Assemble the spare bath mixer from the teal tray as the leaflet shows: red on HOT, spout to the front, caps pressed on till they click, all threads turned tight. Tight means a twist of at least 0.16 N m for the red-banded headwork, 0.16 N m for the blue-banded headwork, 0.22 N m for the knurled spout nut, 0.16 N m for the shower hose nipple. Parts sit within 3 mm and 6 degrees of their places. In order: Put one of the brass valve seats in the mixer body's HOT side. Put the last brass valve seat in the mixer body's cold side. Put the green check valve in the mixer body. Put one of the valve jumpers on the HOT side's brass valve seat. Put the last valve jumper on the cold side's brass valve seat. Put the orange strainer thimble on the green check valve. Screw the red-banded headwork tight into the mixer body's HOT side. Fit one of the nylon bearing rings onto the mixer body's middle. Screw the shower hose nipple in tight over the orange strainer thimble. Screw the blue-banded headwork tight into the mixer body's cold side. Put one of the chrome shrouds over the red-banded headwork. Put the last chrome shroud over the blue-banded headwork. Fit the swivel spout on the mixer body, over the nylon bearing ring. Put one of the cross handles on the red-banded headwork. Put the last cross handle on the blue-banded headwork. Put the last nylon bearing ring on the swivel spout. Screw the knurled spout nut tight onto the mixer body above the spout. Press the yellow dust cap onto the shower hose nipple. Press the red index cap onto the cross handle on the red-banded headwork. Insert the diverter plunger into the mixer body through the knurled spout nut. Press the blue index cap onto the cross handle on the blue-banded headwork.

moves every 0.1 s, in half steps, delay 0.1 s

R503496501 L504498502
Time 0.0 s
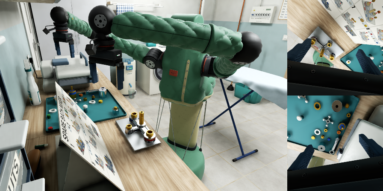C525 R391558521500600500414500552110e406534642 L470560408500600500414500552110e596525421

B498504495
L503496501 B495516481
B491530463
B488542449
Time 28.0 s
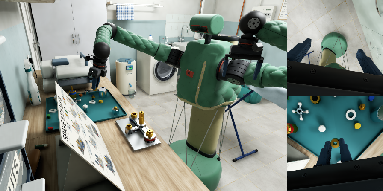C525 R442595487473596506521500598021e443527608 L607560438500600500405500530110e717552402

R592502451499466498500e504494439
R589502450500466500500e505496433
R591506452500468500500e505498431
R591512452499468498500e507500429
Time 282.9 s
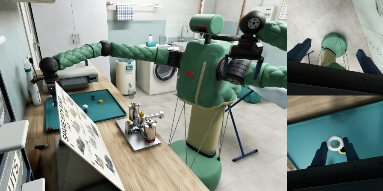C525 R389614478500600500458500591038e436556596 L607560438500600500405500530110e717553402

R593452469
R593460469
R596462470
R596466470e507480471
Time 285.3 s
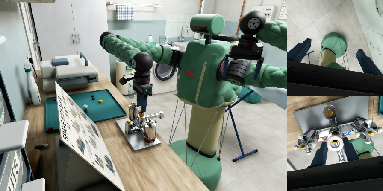C525 R503602439500600500458500591038e451539554 L606560438500600500405500530110e716552402

R502500503
hold
hold
R499502503
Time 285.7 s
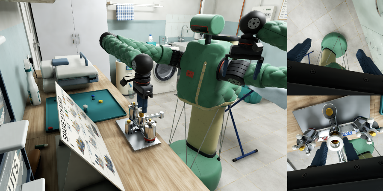C525 R503602439500600500457500590038e451539554 L607560438500600500405500530110e717552402

R497506502
R497506502
R499504503
R501504504
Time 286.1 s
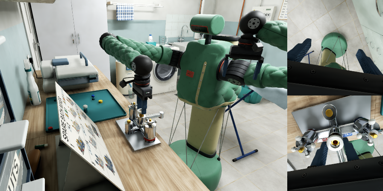C525 R503604439500600500457500591038e450540554 L606560438500600500405500530110e717552402

R501504504
hold
R501498502
hold
hold
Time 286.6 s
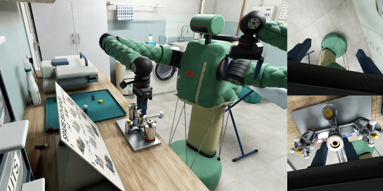C525 R503605439500600500457500591038e450541554 L607560438500600500405500530110e717552402

R499504503
R499510503
R499514503
R499514503
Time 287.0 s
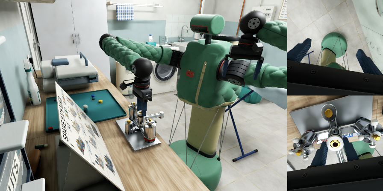C525 R503607439500600500457500591038e450542553 L607560438500600500405500530110e717552402

R501512504
R501506504
hold
R501500502500500500511
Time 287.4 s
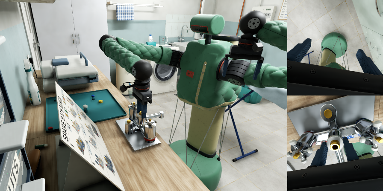C525 R503609439500600500457500591038e450543553 L607560438500600500405500530110e717552402

hold
hold
hold
hold
hold
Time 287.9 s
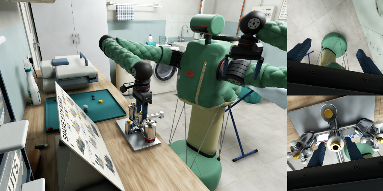C525 R503610439500600500457500591049e450543553 L607560438500600500405500530110e717552402

hold
R498484504e504494495
R495468506
R482448513
R465440520
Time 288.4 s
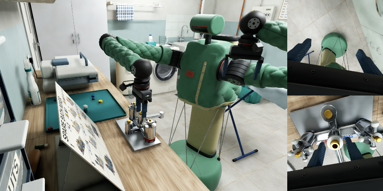C525 R502605439500600500457500591049e450540555 L607560437500600500405500530110e717552402

R441440531
R421448540e484490550
R410462546e482498554
R408474547e482506554
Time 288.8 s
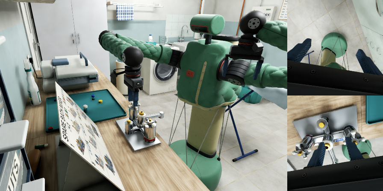C525 R487594446500600500458500591049e446537568 L606560438500600500405500530110e717552402

R404484547e482512554
R402490548e482514551
R402498548e482518551
R403502550e484520547
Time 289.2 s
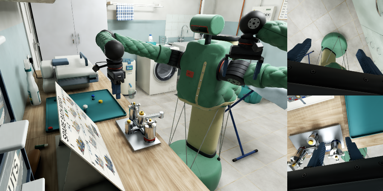C525 R466591455500600500457500590049e442539581 L607560438500600500405500530110e717552402

R402506548e486522544
R404510547e488522542
R408514547
R404516547
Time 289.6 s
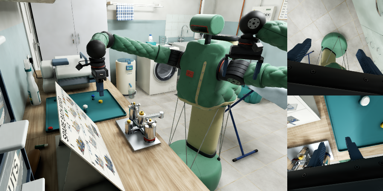C525 R445593465501600500457500590049e439543593 L606560438500600500405500530110e717552402

R405522549
R407526548
R407528548e494524526
R408532547e495522521
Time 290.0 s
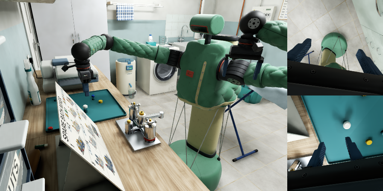C525 R424599475501600500457500590049e437548602 L606560438500600500405500530110e717552402

R412538544e494526516
R415544542e495530513
R419552541
R432556535
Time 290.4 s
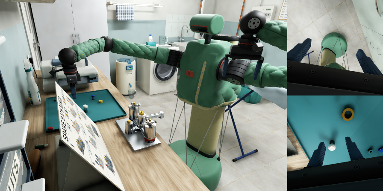C525 R405608484501600500458500591049e436554608 L607560438500600500405500530110e717553402

R448556526
R467550518
R484538511
R495522506
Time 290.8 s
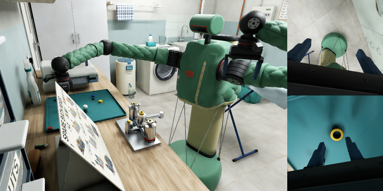C525 R395621489501600500458500591049e435559609 L606560438500600500405500530110e717553402

R499510503
hold
hold
hold
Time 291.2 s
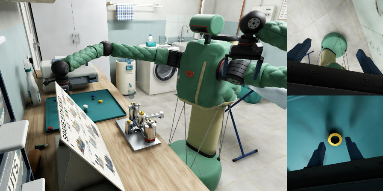C525 R394623489500600500458500591049e435560609 L606560438500600500405500530110e717553402

R501506502
R501516502
R501524502
R499524503
R499518503e499508484
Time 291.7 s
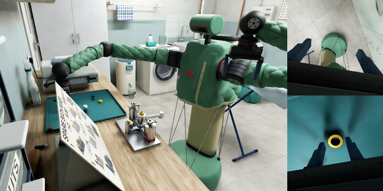C525 R394627489500600500457500591049e434562609 L606560438500600500405500530110e717553402

R502512503
hold
hold
R499496503498500501460
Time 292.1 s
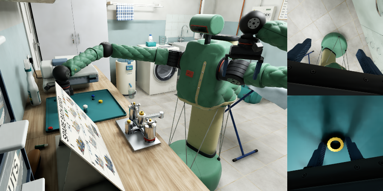C525 R394630489500600500457500591049e434562609 L606560438500600500405500530110e717553402

R499498503500500500460
R501498502500500500460
R501498502500500500463
hold
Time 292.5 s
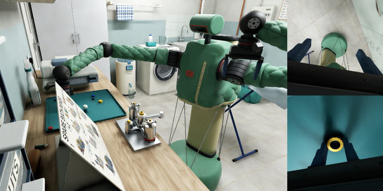C525 R394630489500600500457500591037e434562609 L606560438500600500405500530110e717553402

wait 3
R501486502
R504472499
R520450494
R539434485
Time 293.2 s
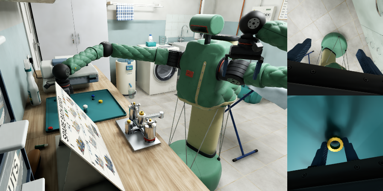C525 R396624488500600500457500590037e435560609 L606560438500600500405500530110e717553402

R556430476
R570436468e505470472
R580442464e505470465
R586450462e505476465
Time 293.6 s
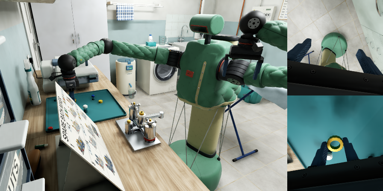C525 R411611481500600500458500591037e436553606 L607560438500600500405500530110e717553402

R587456461e504482461
R589460460e505482455
R587466461e506484452
R590468462e507482451
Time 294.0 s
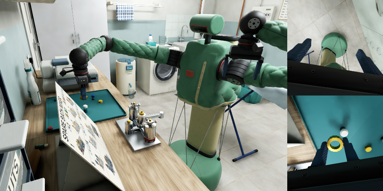C525 R430603472500600500458500591037e437548599 L607560437500600500405500530110e717552402

R594470459
R594472459
R595476458
R592478458e513486438
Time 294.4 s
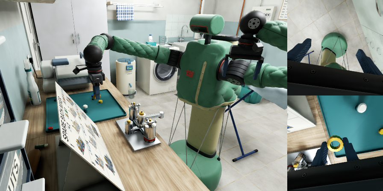C525 R450597463500600500458499591037e439544589 L607560437500600500405500530110e717552402

R592482458e514484436
R594482459e516486435
R594486459e518490434
R594490459e520492430
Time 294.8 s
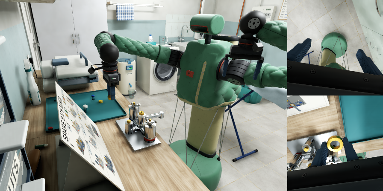C525 R471594453500600500458500591037e443539577 L607560438500600500405500530110e717552402

R594494459e521492429
R595498458e524496425
R590506462e525500427
R583512465e524504430
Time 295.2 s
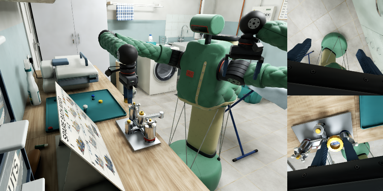C525 R491595444500600500458499591037e448537563 L607560437500600500405500530110e717552402

R565520472e519512440
R548528481e514518454
R526526492
R512518499
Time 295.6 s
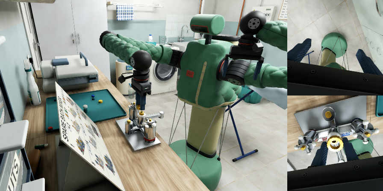C525 R502601439500600500458500591037e451538554 L606560437500600500405500530110e716552402

R502508503
hold
R501496502
hold
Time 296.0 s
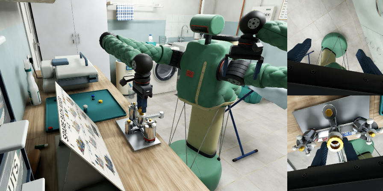C525 R503602439500600500457500591037e451539554 L607560438500600500405500530110e717552402

hold
R499500503
R499506503
R499506503
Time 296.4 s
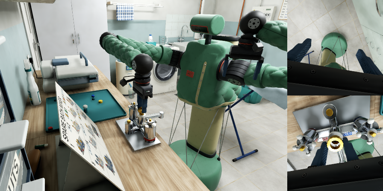C525 R503603439500600500457500591037e451540554 L607560438500600500405500530110e717552402

R499504503
R499504503
R499504503
hold
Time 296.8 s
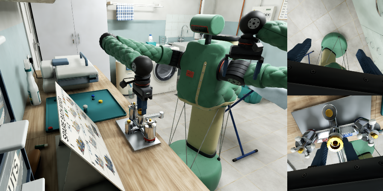C525 R503605439500600500457500591037e450540554 L607560438500600500405500530110e717552402

hold
hold
R502500503
R501504502
R499506503
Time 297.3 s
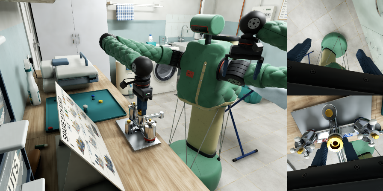C525 R503606438500600500457500591037e450541553 L607560438500600500405500530110e717552402

R499504503500504500500
R501500502500522500500
R501500502500544500500
R501500502500572500500e509484492
